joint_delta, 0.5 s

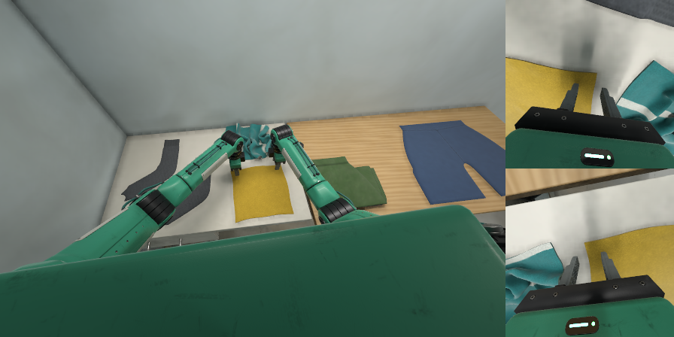R joints 25 8 -20 71 15 -93 -74, 616 -200 829, 0 0 -100, -100 1 0, 43. L joints 40 2 -56 59 34 -83 -46, 611 -2 828, -1 -1 -100, 100 0 -1, 43. Torso joints 833. Base. Camera 125 -11 1609, 52 -8 -85, -14 -99 0

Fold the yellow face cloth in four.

R500498498487498514500500 L498496499486498513496500 B500500500
